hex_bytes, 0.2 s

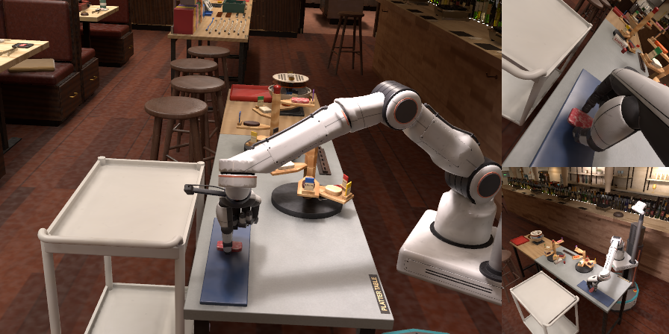R -23 758 1280, 0 100 0, 3 1 100, 19, tips 21 39 177, 21 96 177, 9 62 95, -14 58 84, -30 58 77. Base. Camera 789, 2 39 92, 100 -5 0

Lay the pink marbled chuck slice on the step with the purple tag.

7EB83A7578007FA7ABF7680080080080080080080180D7D78018047EE7FD8077EB800800800
